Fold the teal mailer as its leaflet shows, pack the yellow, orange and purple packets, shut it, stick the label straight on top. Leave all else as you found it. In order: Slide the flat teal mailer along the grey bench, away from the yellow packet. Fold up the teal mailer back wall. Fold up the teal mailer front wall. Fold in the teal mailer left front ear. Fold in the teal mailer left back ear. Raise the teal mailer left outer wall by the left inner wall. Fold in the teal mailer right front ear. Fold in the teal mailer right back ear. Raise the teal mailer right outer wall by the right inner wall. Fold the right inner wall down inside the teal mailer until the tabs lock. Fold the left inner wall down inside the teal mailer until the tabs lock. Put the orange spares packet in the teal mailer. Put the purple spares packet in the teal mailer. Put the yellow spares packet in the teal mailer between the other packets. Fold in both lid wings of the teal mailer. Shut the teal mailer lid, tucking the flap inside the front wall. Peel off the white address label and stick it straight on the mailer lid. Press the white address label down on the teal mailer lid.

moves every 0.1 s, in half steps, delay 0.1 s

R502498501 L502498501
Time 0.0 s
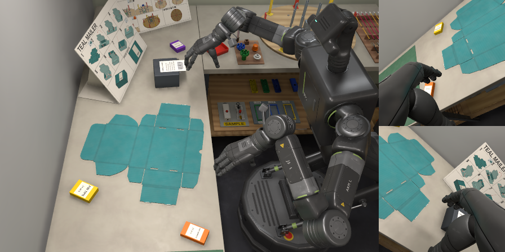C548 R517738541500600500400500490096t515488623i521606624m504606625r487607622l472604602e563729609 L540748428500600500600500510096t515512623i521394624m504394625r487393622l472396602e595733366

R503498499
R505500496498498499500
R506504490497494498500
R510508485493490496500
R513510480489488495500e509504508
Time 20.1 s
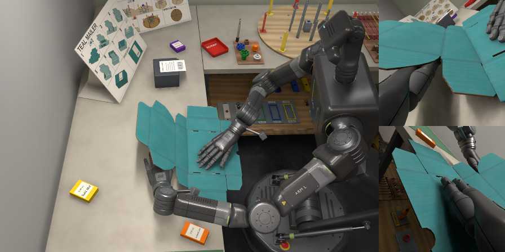C548 R534802470475594477433466434033t556604574i527646594m504657597r483648594l460623585e592784568 L482792444494593537516538409028t554396575i527357597m504350606r483355597l461379588e561758387

Ri500495506m502493508r499496504 L542474508500520500500t502500498
Ri500495506 L546484510500520500500
Ri500495506m501492509r499495505 L548494510500518500500t506500498e514500483
Ri500495506 L550504508500514500500
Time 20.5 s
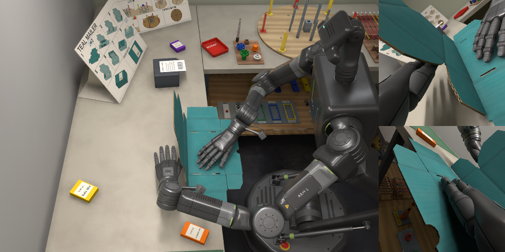C548 R534803470476594477433467434032t556604574i527645595m504656599r483646595l460623585e591784568 L491788446498593538504538407027t551395575i527357597m504350606r483355597l461379588e563758384

Ri500494506 L548512507500512500500
Rm502492509r499495505 L547520504500508500500t504501499
Ri499495506r499496504 L544526505t504501500
Rm502492509 L541534503499502502500t504502501
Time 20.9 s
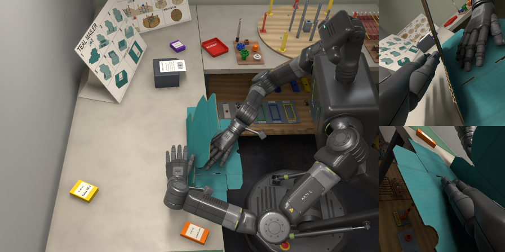C548 R534802470476594477433467434030t556604574i527644596m504655600r483645597l460623585e591783568 L500790447501592538498538408026t553394572i527357597m504350606r483355597l461379588e568760380

Rm502491509r499497504 L534538503t505502502
L521526501t506504502
Ri499494506m502491509
Rr499496504 Lt506504503
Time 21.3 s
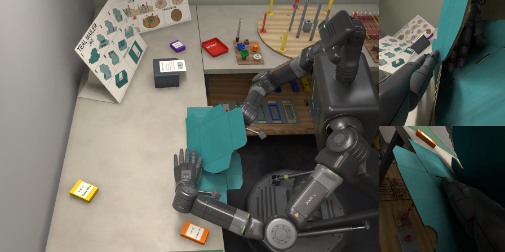C548 R534802470476594477433466434030t556604574i527644597m504654601r482645597l460623585e591783568 L505795447502592539498539408024t551393571i527357597m504350606r483355597l461379588e571763378

Rm502491509 Lt508506504
Ri499496504 Lt508506505
Rr499496504 Lt508506506
Rm502491509r499496505 Lt509507506
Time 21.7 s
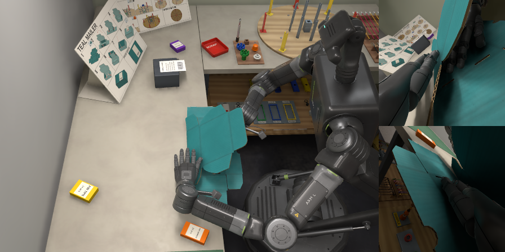C548 R534802470476594476433466434030t556604574i527643597m504654601r482644598l460623585e591783568 L506795447502592539499539408025t552393571i527357597m504350606r483355597l461379588e571763378

Rm502491510 Lt510507505
Rr499497504 L489496498495498504500t511508505
L467472496495490504500t511508506
Rr499497503 L444458490495482504500t509508506
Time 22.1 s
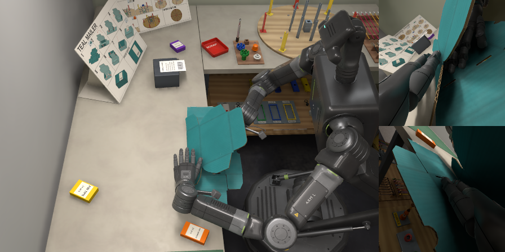C548 R534802470476594477433466434030t556604574i527643597m504654601r482645598l460623585e591783568 L503793447502592538501538408029t558398575i527357597m504350606r483355597l461379588e570762378

Rm502491509 L428460490498478503500
Rr499498503 L425478483498474503500t502502502
Rr499497503 L433500471499470502500t499501503
Rm502491510r499497503 L449514450499470502500t498500501e501492491
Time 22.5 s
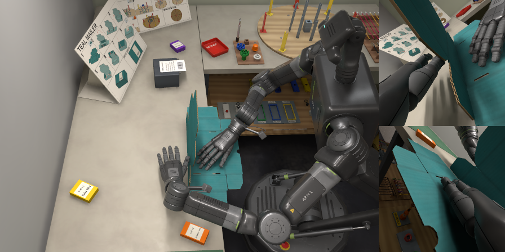C548 R534802470476594477433466434030t556604574i527643597m504654601r482645598l460623585e591783568 L489788443494593537517537409034t563402579i527357597m504350606r483355597l461379587e566759381

Rr499498502 L467516429499476502500t495495497
R502500504508500491500m502490510r499497503 L485510412496482502500t495494495
R501472510512496489500m502492508 L498506406496486500500t496495496
R499446513514492485500m502492508 L511488405492484497500
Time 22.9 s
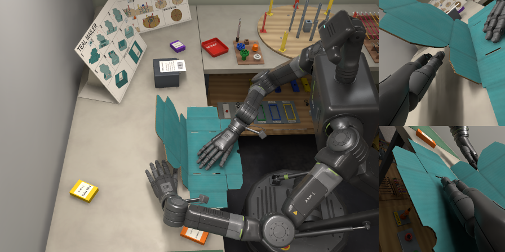C548 R534800470478595479433470432027t556604574i527641599m505651604r482643600l460623585e589782568 L484791426489593534530536411029t557397575i527357597m504350606r483355597l461379587e569757376

R498430518513490487500i500500501m501493507r500501499 L525464414487480494500
R501424520509490489500i500503497m499501499r501502497 L538440427484476495500
R504424527508490491500i501503496m498506494r501503497 L550426437483472494500e560444425
R504430534507490493500i500502497m498507492 L557418451484470492500e565434428
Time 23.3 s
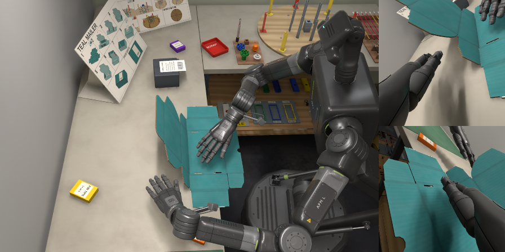C548 R534786475487598485436480426026t556604574i526641600m505648608r482644598l460623585e579772570 L490782410488597523545526415028t556396574i527357597m504350606r483355597l461378587e580749362

R505436541509490494500 L564416467487466491500
R505452537506492494500i500503497m500502497 L554432482490472494500
R503474521 L532464494
Ri501503496 L509490501499496497500
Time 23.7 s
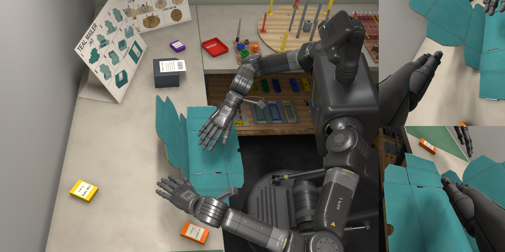C548 R535777481491599488440485422029t556604574i526643598m504653602r482645597l460623585e576765574 L501769404488598513561518423028t556396574i527357597m504350606r483355597l461378587e590738353

R500500500501500498500i501502497
Ri500501499
Ri500499500
R503496502i500499501 L503494502
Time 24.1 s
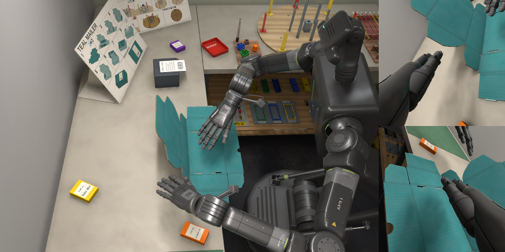C548 R535777481492599489439486422030t556604574i527644596m504653602r482645597l460623585e575765574 L500769404489598514561517423028t556396574i527357597m504350606r483355597l461378587e590738353

R502484501499500502500e504488498 L503482502e498506506
R502466501e512474493 L503462502e497506515
R502450501501500503500e518462487 L503450502501500503500e498500522
R503452502e520460487 L503452499e495494526
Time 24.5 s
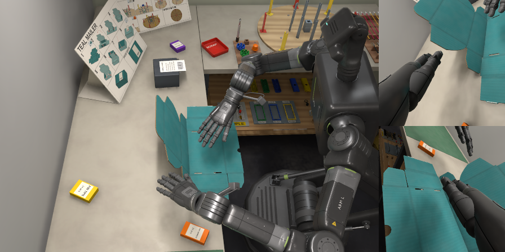C548 R535771481491599489440486422030t556604574i527644597m504653602r482645597l460623585e577760573 L500763405488598514561518423028t556396574i527357597m504350606r483355597l461378587e590739355

R502466501500500500500e521468490 L502466501500500500500e494498527
R499486502499500497500e515486491 L499484502499500497500e491510525
Re507500493 L499500502e492514516
hold
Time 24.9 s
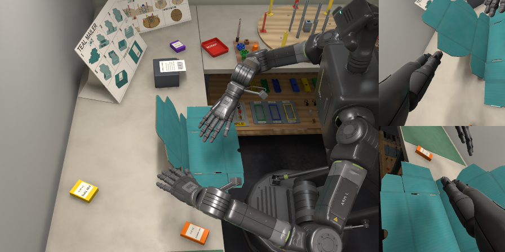C548 R535767481492599489440486422030t556604574i527644597m504653602r482645597l460623585e580756571 L500759404489598514561518423028t556396574i527357597m504350606r483355597l461378587e589740360

L502496501
hold
hold
B498500502
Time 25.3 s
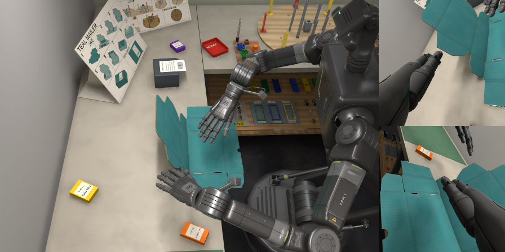C548 R535767481492599489440486421030t556604574i527644597m504653602r482645597l460623585e580757571 L500759404489598514561518423028t556396574i527357597m504350606r483355597l461378587e589740360

B488498514
B473496530
B460493543
B458493545
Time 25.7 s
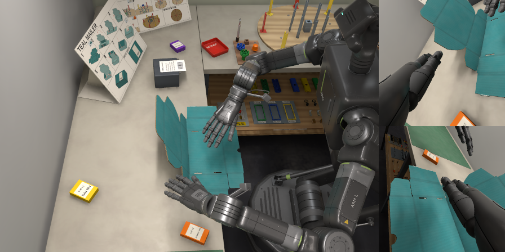C548 R544767474493599489446486417030t556604574i527644597m504653602r482645597l460623585e583757567 L515759394489598513567517428028t556396574i527357597m504350606r483355597l461378587e608740356

B466495537
B482498519
hold
hold
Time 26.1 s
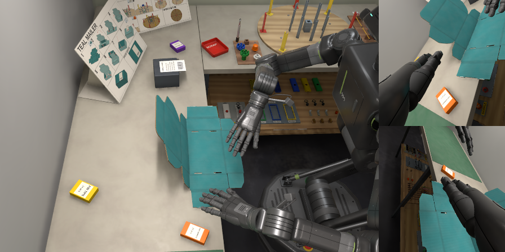C548 R556766467493599488452486414030t556604574i527644597m504653602r482645597l460623585e587757563 L533758387487598512572518433028t556396574i527357597m504350606r483355597l461378587e626740355

hold
hold
hold
hold
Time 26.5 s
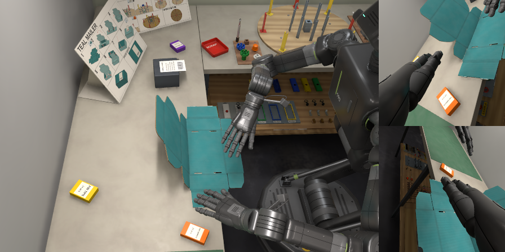C548 R554767467493599488452486414030t556604574i527644597m504653602r482645597l460623585e586757563 L531759386487598512572518432028t556396574i527357597m504350606r483355597l461378587e626740355

R501500503
hold
hold
hold
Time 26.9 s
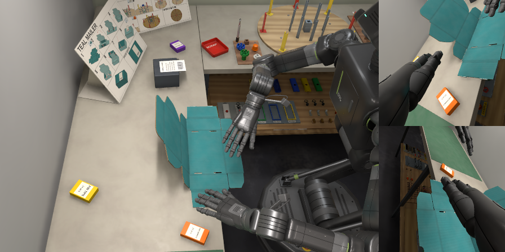C548 R554767467493599488451486414030t556604574i527644597m504653602r482645597l460623585e587757563 L531759387487598512572518432028t556396574i527357597m504350606r483355597l461378587e625740355

Ll500499499
Lt507505503i500503504m500497497r500500501
Lt521527516i499509509m500507505r500513511l500504503
Lt518556535i498523520m501523515r503564522l504535518
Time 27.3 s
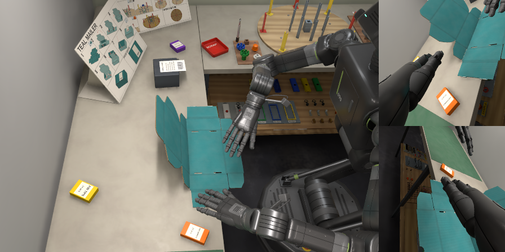C548 R555767468493599488451486414030t556604574i527644597m504653602r482645597l460623585e587757563 L531759387487598512572518432033t564403579i527360601m504350607r483358600l461379588e626740355

Lt489581544i497531522m502538518r506598493l514572505
Lt444591534m502535511r507584458l517574474
Lt444565516i499513507r503542452l509547457
Lt466531502i500507503m500508501l506513470
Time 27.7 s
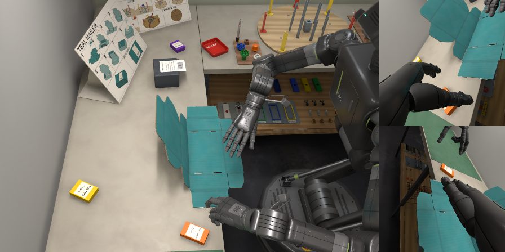C548 R554767468493599488451486414030t556604574i527644597m504653602r482645597l460623585e587757563 L531759387487598512572518432094t531500626i524390622m507391625r489459577l475461573e626740355

Lt490513497r501501493l504500489
Lt493505498r500499495l501499496
Lr500499496
Rt507495502i499497504m500499501r500499501
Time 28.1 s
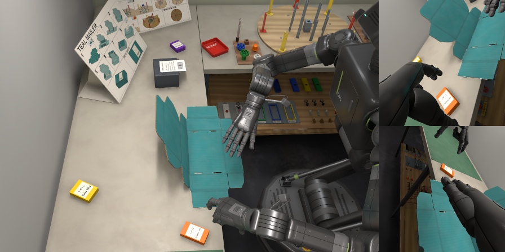C548 R554767468493599488451486414030t556604574i527644597m504653602r482645597l460623585e587757563 L531759387487598512572518432096t516512623i524394624m506394625r490460567l478461561e626740355

Rt521473517i499488513m501490510r500483513l501495505
Rt517443535i498478519m501476518r503438522l504471518 Ll501500499
Rt488418546i498471521m502464520r506404494l513431509
Rt443410533m501465513r507417460l517424476
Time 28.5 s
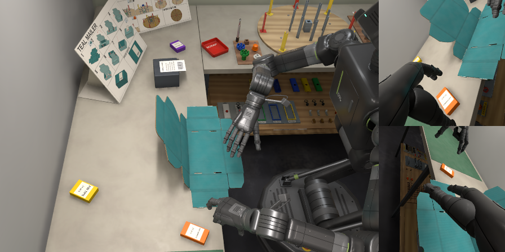C548 R554767467493599488451486414059t574552608i525623616m506630619r489582618l467590603e587757563 L531759387487598512572518432096t515512623i524394624m506394626r490460566l479461560e626740355

Rt447438516i499483509m501477506r501458449l512449458
Rt462465500r500490472l508485465
Rr501499489
R500498504t493497499i500497501m500497500r501500496l501500496 L501498506t500495502i500505502m500502500
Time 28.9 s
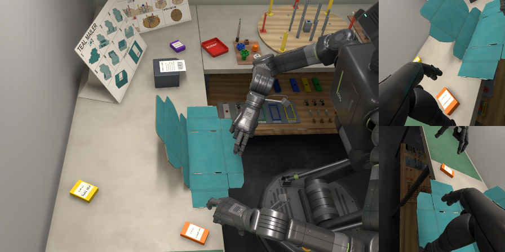C548 R555767468493599488451486414096t519489624i524606624m507607625r489540569l478539561e587757563 L531759387487598512572518432096t515512623i524394624m506394626r490460566l479461560e626740355

R487492532503488499500 L501500536t500489502i500512502m500507500
R470486566508474498500 L499502575t500485501i500515501m500512500
R441486576511466498500 L498502606m500511500
R420492562509464497500 L497504612t500493500i500508499m500512500
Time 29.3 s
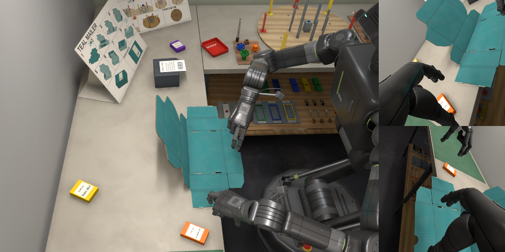C548 R548765477496600492464491407096t515490624i524604625m507605625r490540566l479539560e586751569 L531760399487598512572517432077t515499626i524409626m506405625r490460566l479461560e623742357

R405504537509464497500 L498504599500488500500i500511500m500512500
R398514518511462498500 L499504583501476498500t500498498i500512500m500512500
R402532504510462499500 L501502577499466497500t500493499i500512500m500512500
R408546498510464499500 L502502578500464500500t500489500i500512500m500512500
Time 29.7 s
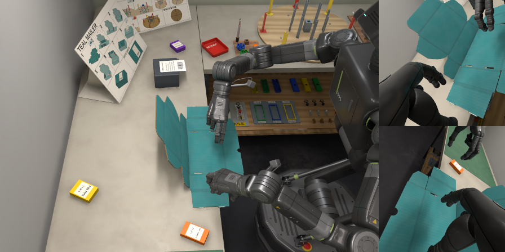C548 R529768482500600498490498401096t515490624i524604625m507605625r490540566l479539560e578744562 L530761417487599510581516443058t515493624i524422625m506419626r490460566l479461560e618746362

R427570496507476500500 L504504583501462503500t500489500i500505500m500512500
R449584498 L505504584500462504500t500489500i500505500m500506500
R473568502502498501500 L510506587500462507500t500490500i500503500m500505500
R491532503 L518508590501462510500t500498499m500503499
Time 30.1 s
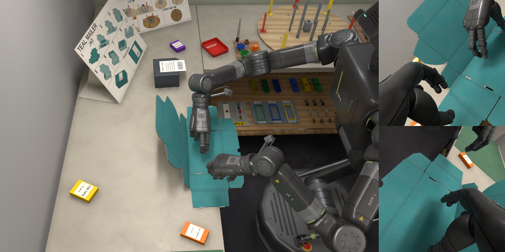C548 R517783481501600502501502400096t515490624i524604625m507605625r490540566l479539560e575743550 L531763433482598506592519466035t515480624i524430625m506430626r490460566l479461560e611753371

L530512590501464513500t501488497i499509498m500509497r500500498l500500498
L541514588501466517500t500498500i500501500m500501500r500500499l500501500
L553520584501468520500t500494499i500503499m500502499l500500499
L560522577500470522500t499504502i500496501m500496502r500500501l500500501
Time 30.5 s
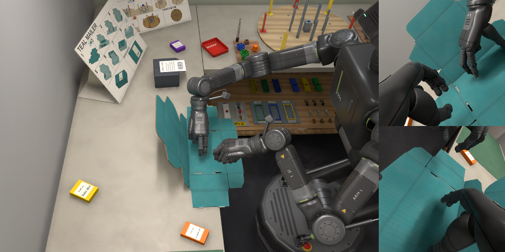C548 R517784482500600502501502400096t515490624i524604625m507605625r490540566l479539560e575744550 L538766451471596501595529489025t515474623i524434625m506434624r490460565l479461559e608764385

L565524573500472526500t500501501m500497501
L566526571500476529500t500501501
L563530569499478531500m500499500e529548566
L555536566498480532500e530540560
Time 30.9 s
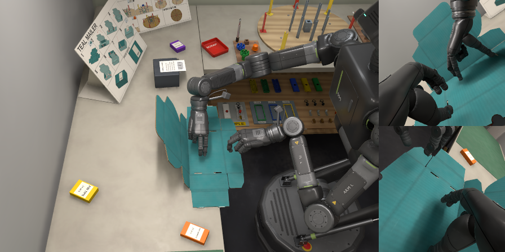C548 R517784482500600502501502400096t515490624i524604625m507605625r490540566l479539560e575744550 L550771465454588496588547505028t515475624i523432625m506431625r490460566l479461559e613775400

L545546562496484536500e533536552
L533554557496488536500e533532545
L516564553497492531500e527524539
L502572549498494525500e519516536
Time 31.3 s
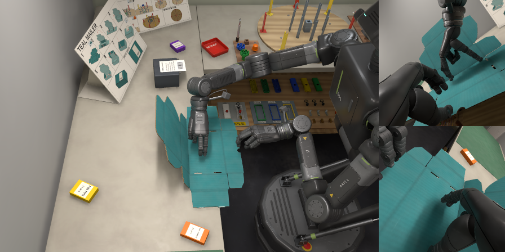C548 R517784482500600502501502400096t515490624i524604625m507605625r490540566l479539560e575744550 L556782477435575488574566512028t515475624i523432625m506432625r490460566l479461559e619782409

R500506500 L485554531
R501520498 L474522512500500504500
R503530499 L463500498
R503532499 L464496496
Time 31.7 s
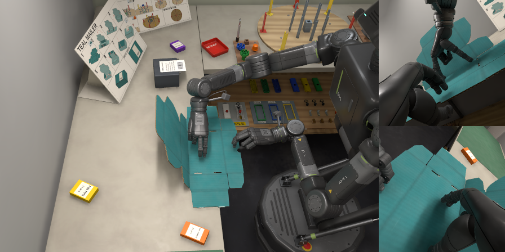C548 R517787481500600501501501400096t515490624i524604625m507604625r490540566l479539560e575745549 L551789481430571487570571512028t515475624i523432625m506432625r490460566l479461559e619782413

R503526502 L475496498
hold
Rm499501502 Lt500499500
hold
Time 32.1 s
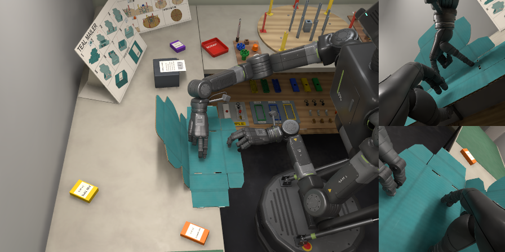C548 R517787481499600498501498400096t515489624i524604625m507603624r490540566l479539560e576746550 L548788481430571487570571512029t515476625i523432625m506432625r490460566l479461559e617781413

hold
Rm499502502 Lt500498500
Rm499502503
L498500496t500497499
L496500495
R502524501508500498500
hold
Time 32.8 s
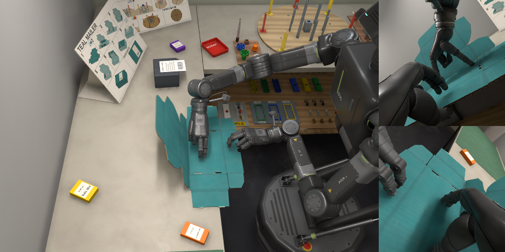C548 R517787481499600498501498400096t515490624i524604625m507603626r490540566l479539560e576746550 L548788481430571487570571512028t515475624i523432625m506432625r490460566l479461559e617781413

Rm499503501 Lt500498500
hold
L497492498
Rm498504501 L495472497
L491454499e481492504
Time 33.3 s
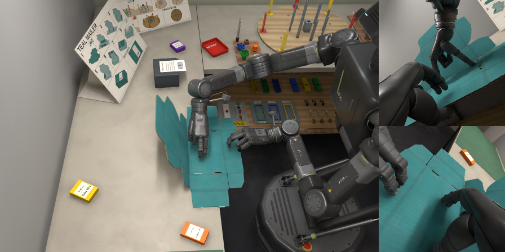C548 R517787481498600497501497400096t515490624i524604625m507604626r490540566l479539560e576746550 L548787480430571487570571512029t515475624i523432625m506432625r490460566l479461559e617781413

L482446498501500498500e473488509
L471446498503500495500t500496500e469484511
L462452497503500492500t500494499
L453460496502500494500i500501500m500501500
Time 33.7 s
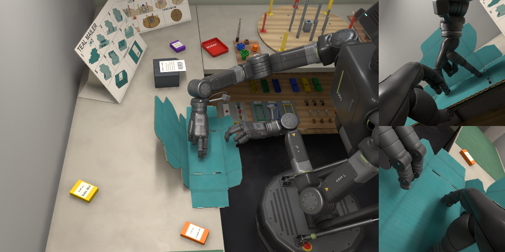C548 R516787481498600498501498400096t514491624i524604625m506605626r490540566l479539560e576746550 L543777480433573488572568513035t514481625i523432625m506432625r490460566l479461559e611779414

L448472495t501491499
Rt501498499m500502500 L449484498501500503500t501493499i500503500m500503500
L459498497499500509500t502487498i500503499m500503499
Rt502497499 L468508498497500512500t502486498i500503499r500500498l500500498
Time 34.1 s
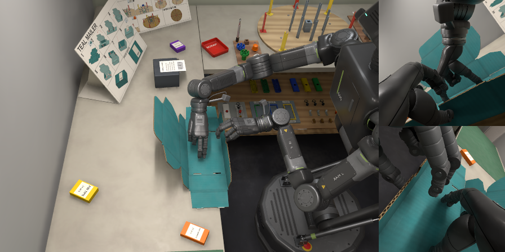C548 R516787481498600498501498400096t514491623i524604625m505606625r490540566l479539560e576746550 L534773480432572488571569513032t513481625i523434625m506434625r490460566l479461559e607776415

Rm501501501 L473514497496498517500
Rt503498500 L473518497497498519500r500500497
L471528498496500521500t502489498i500501500m500502500r500499498l501499499e497496493
Rm502500502 L473532497497502519500t502489498i500502500l501499499e494496494
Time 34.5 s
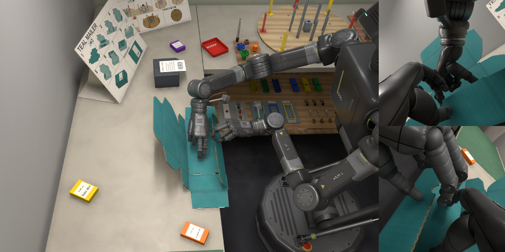C548 R516787481498600498501498400096t514490623i524604625m505606625r490540566l479539560e576746550 L529776480424563486562577511022t514473624i523436625m506435624r490460563l478461557e607776415

Rt503499499 L481524497t502490498i500503500m500503499
Rm503498502 L493510496499500502500t502493499i500504500m500503499r500500499l500500498
Rt504500500m504496502 L508488495501498487500t502494499i500504499m500504499r500500498
Rt505500500m504495502 L524474496505498474500
